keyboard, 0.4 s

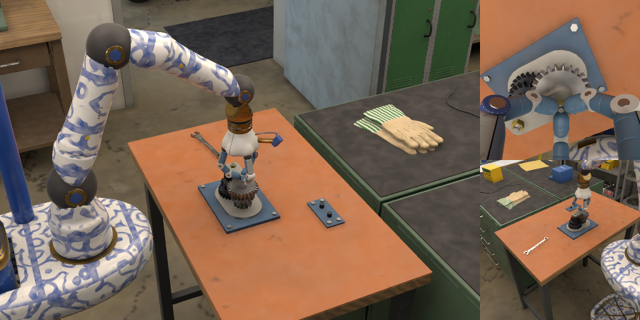R -15 973 1331, 1 100 0, -58 1 -82, 8, tips 0 -11 133, 12 6 133, -9 6 132. Base. Camera 1078, -1 57 82, 100 2 0

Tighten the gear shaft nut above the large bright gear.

> a1 w1 x6 thumb 0 -8 8 index 8 5 12 middle -7 4 12
